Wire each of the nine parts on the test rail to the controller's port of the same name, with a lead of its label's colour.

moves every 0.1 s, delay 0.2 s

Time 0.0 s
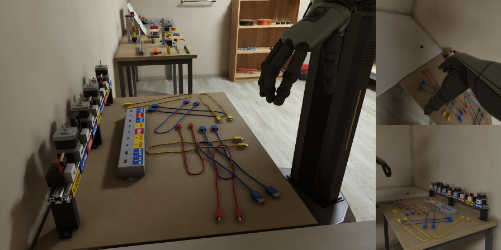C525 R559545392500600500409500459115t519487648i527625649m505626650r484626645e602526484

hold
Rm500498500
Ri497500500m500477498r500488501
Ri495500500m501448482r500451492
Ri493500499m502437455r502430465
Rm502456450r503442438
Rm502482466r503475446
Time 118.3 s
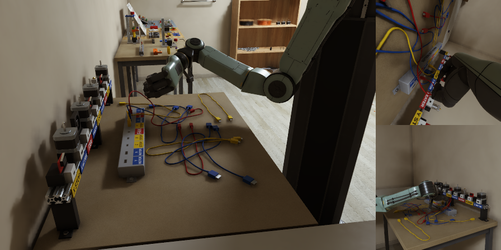C525 R463579488409536480523504403005t522539629i524574630m508552590r487548580e578573486

R504500481500495500500 B507500476
R504501481500495500500 B507500476
R504500480500495500500 B507500475
R504500481500495500500 B507500475
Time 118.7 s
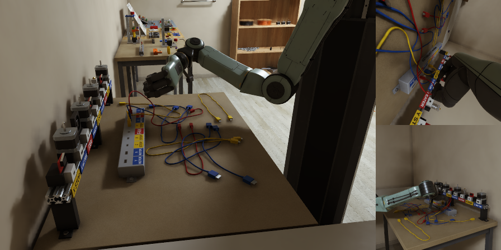C525 R463578488409536480523504403005t522539629i524574630m508552590r487548580e576573484

R504500480500495500500 B507500475
R503500480500495500500 B507500475
R504500480500495500500 B507500475
R504500480499495500500 B507500475
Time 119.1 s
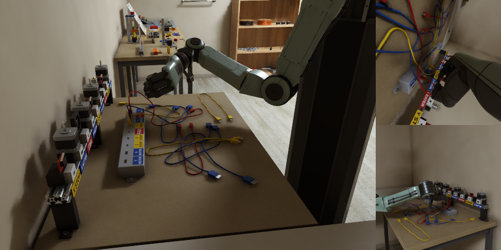C525 R463578489409536481522504403005t522539629i524574630m508552590r487548580e575574482

R504500480499495500500 B507500476
R503499479500495500500 B506500476
R503499480500495500500 B506500476
R504500481500495500500 B507500476
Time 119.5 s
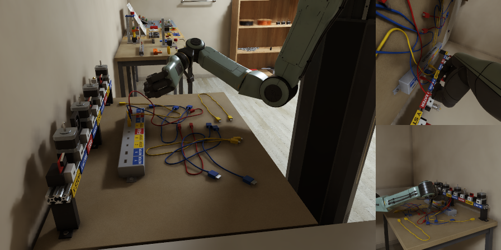C525 R464579488409536480522503403005t522539629i524574630m508552590r487548580e574575481

R504500481500495500500 B507500476
R503500480500495500500 B507500476
R503500480500495500500 B507500477
R503500481500495500500 B506500478
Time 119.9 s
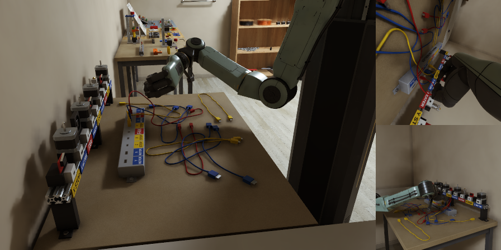C525 R464578488409536481522504403005t522539629i524574630m508552590r487548580e573575479

R503500481500495500500 B506500478
R503500482500495500500 B506500478
R503500482499495500500 B506500479
R503500482499495500500 B506500480
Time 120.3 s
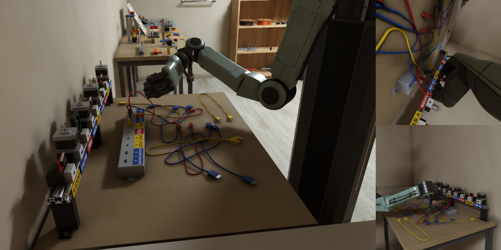C525 R464578488409536481522504403005t522539629i524574630m508552590r487548580e572576478

R503500483500495500500 B506500480
R503500483500496500500 B505500481
R503500484500496500500 B505500482
R503499484500496500500 B505500482
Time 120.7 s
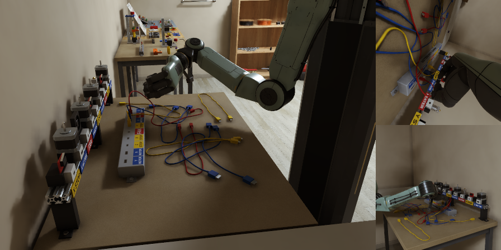C525 R463578487409536480523504403005t522539629i524574630m508552590r487548580e570576476

R502500485500496500500 B505500483
R502501486500496500500 B504500484
R502500486500496500500 B504500485
R502499486500497500500 B504500486
